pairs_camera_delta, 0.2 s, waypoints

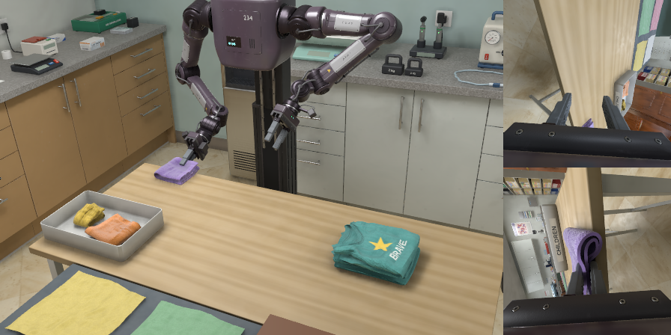R -258 -12 2084, -45 74 -50, 25 64 73, 10. L 73 -90 1901, -48 87 -15, -50 -40 -77, 50. Base. Camera 985, -5 -88 -47

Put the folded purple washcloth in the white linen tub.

R: position x=-3 y=-12 z=-11 rotation rx=+1.6 ry=+0.4 rz=-0.9 grip=-2 | L: position x=+0 y=+0 z=+0 | base forward=+0 left=+0 turn_left=+0.0
